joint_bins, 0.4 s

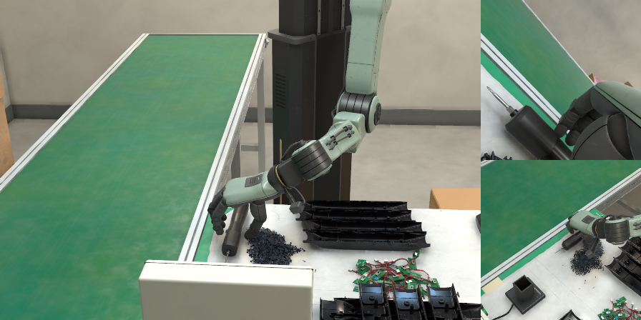R joints 64 6 92 -51 -89 64, 125 -487 28, -31 -2 -95, -68 -70 24, 47, tips 19 23 148, 27 89 150, 5 89 150, -16 90 145. Torso joints 655. Camera 1210 -1303 824, -72 56 -42, 62 78 -3

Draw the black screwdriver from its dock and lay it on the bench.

122 122 150 122 120 127 103 128 129 128 128 128 128 128 128 128 128 128 128 128
